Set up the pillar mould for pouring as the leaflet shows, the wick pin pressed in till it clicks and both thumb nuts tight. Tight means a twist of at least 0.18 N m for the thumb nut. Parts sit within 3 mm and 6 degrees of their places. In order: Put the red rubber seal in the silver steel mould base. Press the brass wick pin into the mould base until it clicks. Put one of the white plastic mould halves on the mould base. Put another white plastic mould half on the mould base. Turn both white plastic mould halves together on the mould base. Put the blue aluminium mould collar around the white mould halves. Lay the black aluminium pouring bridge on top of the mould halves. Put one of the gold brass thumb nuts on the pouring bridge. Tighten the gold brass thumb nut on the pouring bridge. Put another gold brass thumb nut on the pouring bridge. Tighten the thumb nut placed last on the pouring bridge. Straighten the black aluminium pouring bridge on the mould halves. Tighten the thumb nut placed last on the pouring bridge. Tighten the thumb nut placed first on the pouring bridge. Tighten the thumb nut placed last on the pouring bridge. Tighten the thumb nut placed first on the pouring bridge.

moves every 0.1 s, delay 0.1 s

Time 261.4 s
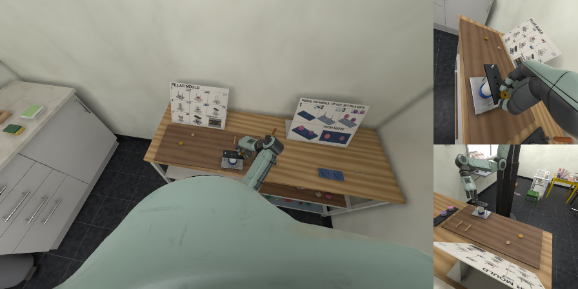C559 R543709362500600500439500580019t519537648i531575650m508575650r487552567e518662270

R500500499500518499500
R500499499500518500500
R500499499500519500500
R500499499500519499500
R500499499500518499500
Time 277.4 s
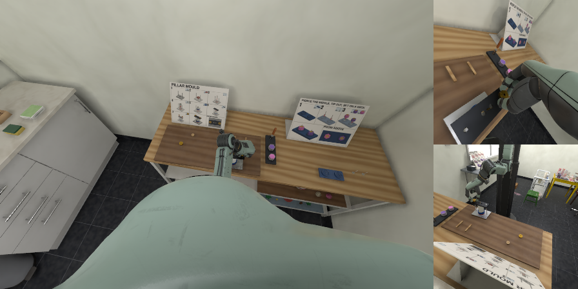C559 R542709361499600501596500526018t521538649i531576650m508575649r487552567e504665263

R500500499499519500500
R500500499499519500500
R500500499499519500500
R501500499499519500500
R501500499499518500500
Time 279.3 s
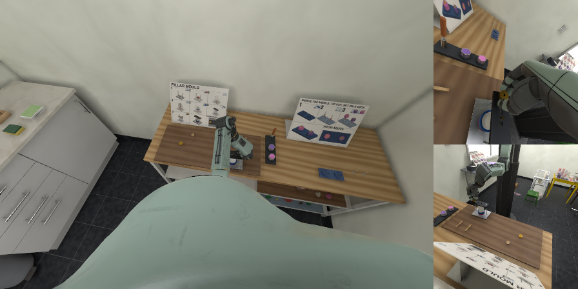C559 R542709361500600500588500452022t519535649i531576650m508576649r487552567e505658287

Rt500497500i500503500m500503500
Rt500494500i499506500m500505500r500499504
Rt500495500i499505500r500498506
Rt500498500i500502500m500503501r500499506
Rr500499507
R500500500500497500500r500499506
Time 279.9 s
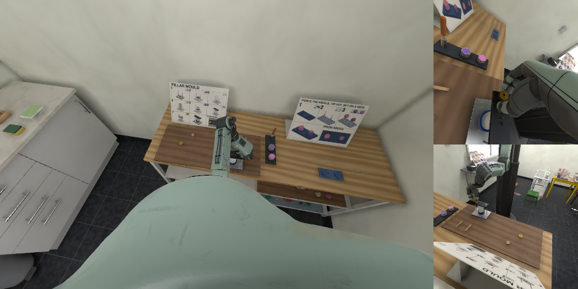C559 R542709361500600500588500452033t519530649i531582650m508581649r487550573e505658287

R500500500500494500500r500499505
R500500500500490500500
R500500500500486500500
R500500499500484500500
R500500499500482500500
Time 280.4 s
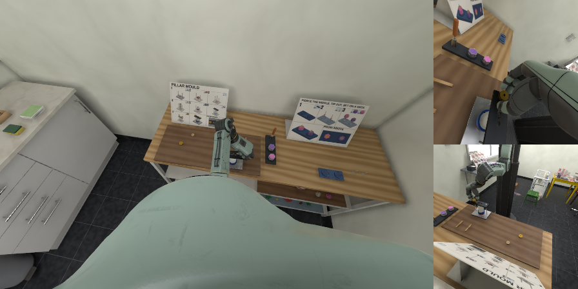C559 R542709361499600500594500466033t519530649i531582650m508582650r487549579e505660283

R500500499500481500500
R500500500501482500500
R500500500501482500500
R500500499500481500500
R500500499500481499500
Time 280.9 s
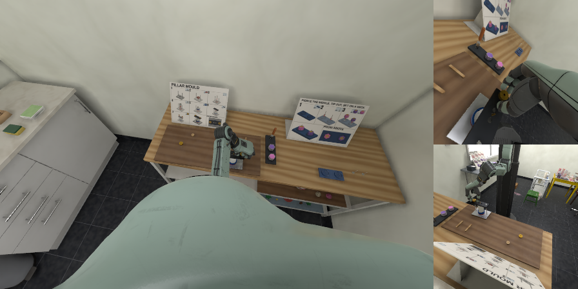C559 R542709362499600500600501500033t519530649i531582650m508582650r487549579e504663273

R500500500501482500500
R500501500501482500500
R501500500501481500500
R500500499501481500500
R500500499500482500500
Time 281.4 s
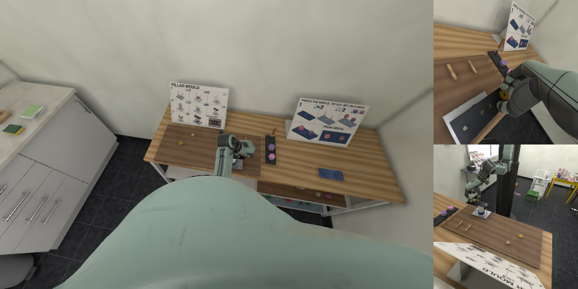C559 R543709362500600499593500536033t519530649i531582650m508582650r487549579e504665262

R500500499500482500500
R500500499501482500500
R501499500501482500500
R501500500500481500500
R500500500500481500500
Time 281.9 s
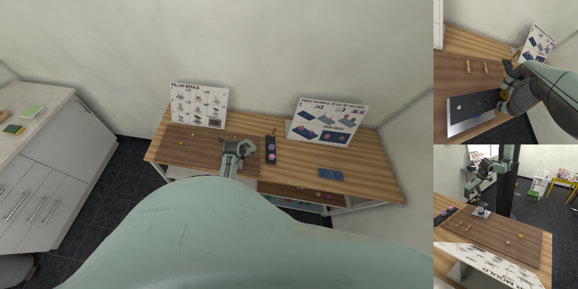C559 R543709361500600499575500566033t519530649i531582650m508582650r487549579e503666255

R500500499501482500500
R500500499501482500500
R500500500500481500500
R500500500500481501500
R501500500500482501500
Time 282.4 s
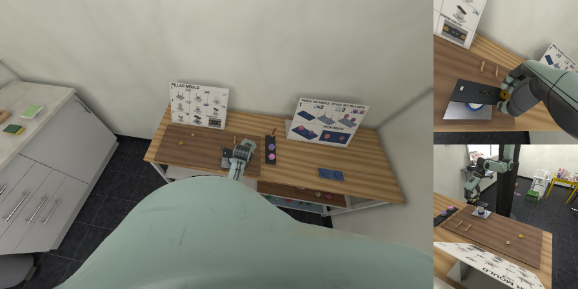C559 R543709362501600500546500589033t519530649i531582650m508582650r487549579e503666253

R501500500500482500500
R500500500500481500500
R500500500500481500500
R501500500500482500500
R501500500500482501500
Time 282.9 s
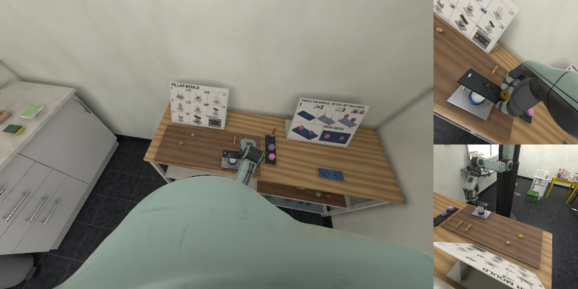C559 R543709362501600500511500599033t519530649i531582650m508582650r487549579e505666255

R500500500500481501500
R500500500500481500500
R501500500500482500500
R500500500500482500500
R500500500500481500500
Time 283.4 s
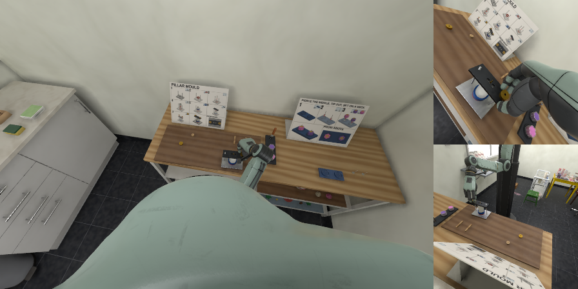C559 R543709362500600500476500597033t519530649i531582650m508582650r487549579e510665261

R500500500499481501500
R501500501499482501500
R501500501500482500500
R500500500500482500500
R499499500500481500500
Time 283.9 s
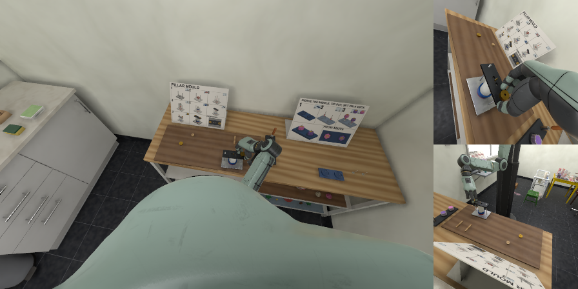C559 R543709362500600500443500582033t519530649i531582650m508582650r487549579e516663269

R500499500500481500500
R500499501499482500500
R500500501499482500500
R500500501500481501500
R500499500500481501500
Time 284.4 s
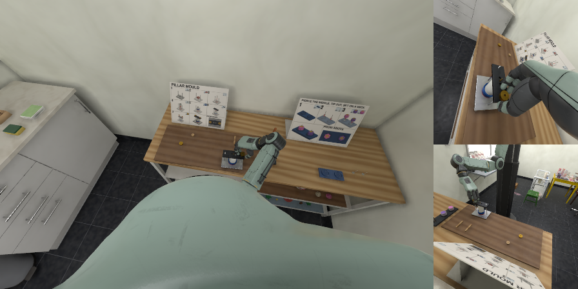C559 R542709362501600500418500557033t519530649i531582650m508582650r487549579e522659278

R500499500499482500500
R500500500499482500500
R500500501500482500500
R500500501500482500500
R500500500500483500500
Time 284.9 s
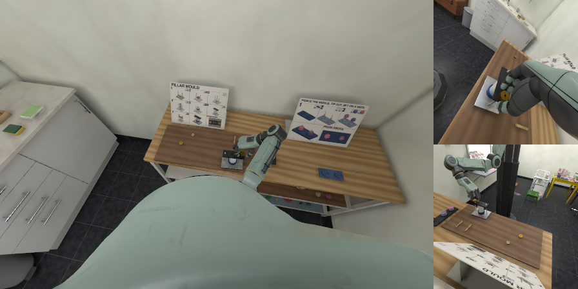C559 R542709362500600501403500524033t519530649i531582650m508582650r487549579e527654287

R500500500500485500500
R500500500499489500500
R500500500499493500500
R500499500500496500500
hold
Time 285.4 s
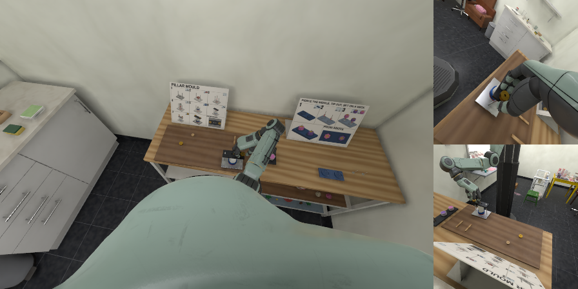C559 R542709362500600500400500499033t519530649i531582650m508582650r487549579e530650294

hold
hold
Rt500504500i500497500m500496500
Rt500508500i500493500m500493500
Rt500510500i500490500
Rt500505500i500495500m500494500
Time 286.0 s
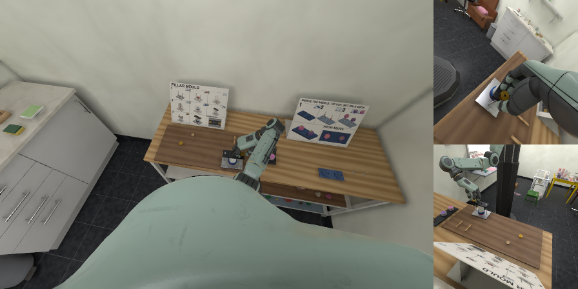C559 R542709362500600500400500498026t519534649i531579650m508578650r487549579e530650294

Rt500501500i500499500m500499500
Rt501506498i499497499m500496498r500500499
Rt501513496i499495498m500494497r500500496
Rt502517495i498493498m500492497
R500500500500502500500r500500496
R500500500500504500500i499492498m500492497r500500497
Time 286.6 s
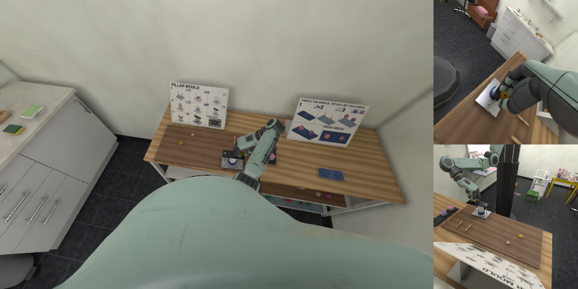C559 R542709362500600500400500498019t519537649i531574650m508576650r487549576e530650294

R500500500500508500500r500500497
R500500500500512500500r500501497
R500500500500515500500
R500500499500517500500r500501497
R500500499500519500500
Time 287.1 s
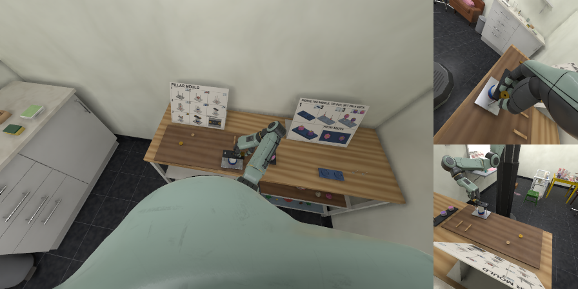C559 R542709362500600500401500516018t519537649i531574650m508576650r487550571e528653290

R500500499500519499500r500501497
R500500499500519499500
R500500499500519500500
R500500499501519500500
R500500499501518500500
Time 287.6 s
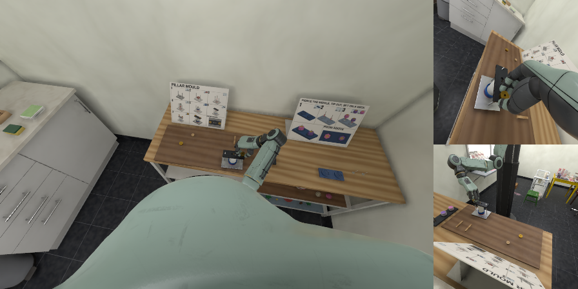C559 R543709362500600500413500550018t519537649i531574650m508576650r487551568e524658280

R500500499500518500500
R500500499500519500500
R500500499500519500500
R500500499500519499500
R501500499500519499500
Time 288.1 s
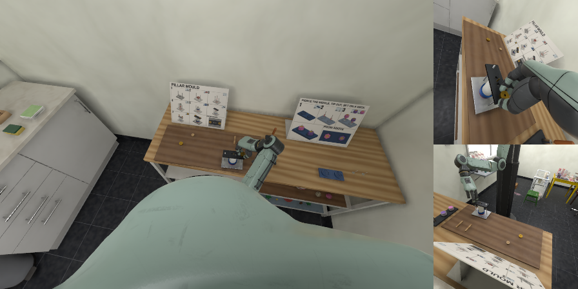C559 R543709362499600500437500577018t519537649i531574650m508576650r487551568e518662271

R501500499500518500500
R501500499500518500500
R500500499500519499500
R500500499500519499500
R500500499500518499500
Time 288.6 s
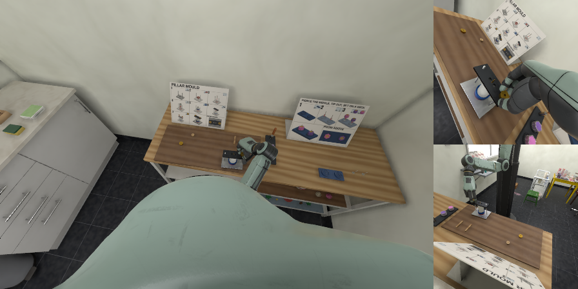C559 R543709362500600500468500595018t520538649i532574650m508576650r487551568e512664263

R501500499500518500500
R501500499500519500500
R500500499500519499500
R500500499500519499500
R500500499500519499500
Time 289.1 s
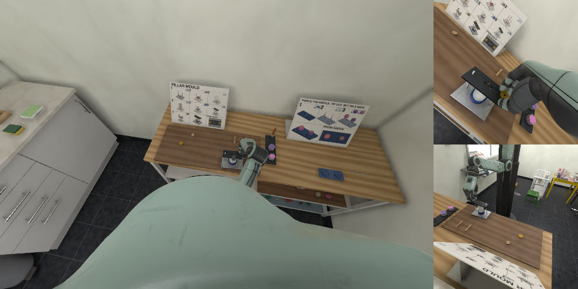C559 R543709362500600500503500600018t520538649i532575650m508576650r487551568e506665256

R500500499500519500500
R500500499500518500500
R500500499499518499500
R500500499499519499500
R500500499500519500500
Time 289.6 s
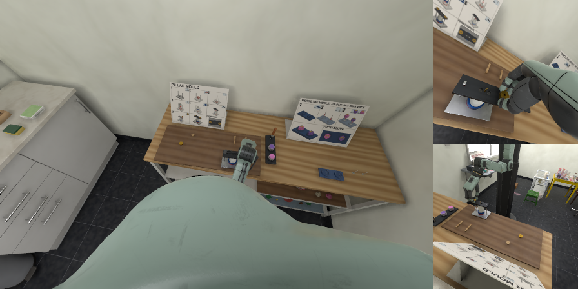C559 R543709362500600500538500592018t520538649i532575650m508576650r487551568e504666253

R500500499500519500500
R500500498499519500500
R500500498499518500500
R500500498499518500500
R500500498499519500500
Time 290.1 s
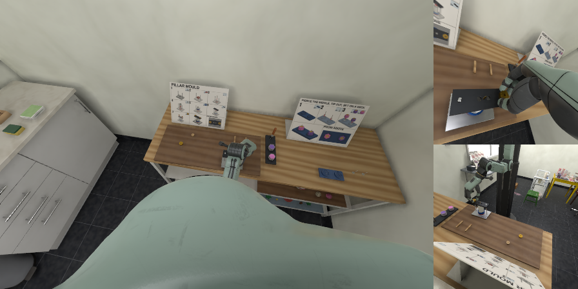C559 R543709361499600500569500573018t520538649i532575650m508576650r487551568e503666253

R500500498499519500500
R500500498499519500500
R500500498499519500500
R500500499499519500500
R500500499499518500500
